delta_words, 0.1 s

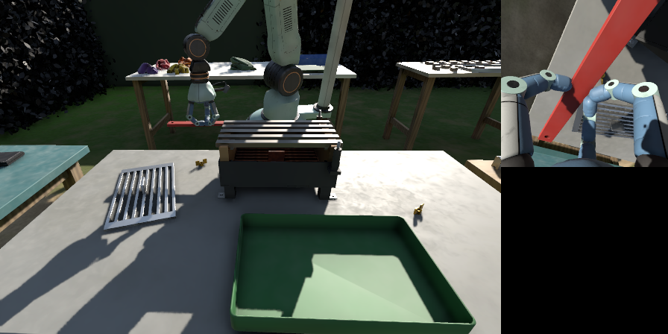R -165 322 857, 1 100 0, -4 0 -100, 19, tips 0 -25 133, 7 12 128, -6 12 128. Base. Camera 451, -1 50 87, 100 2 0

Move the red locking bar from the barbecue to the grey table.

R left 1 down 35 away 2 tipaway 0 close 15t500520487i492487490m507486491
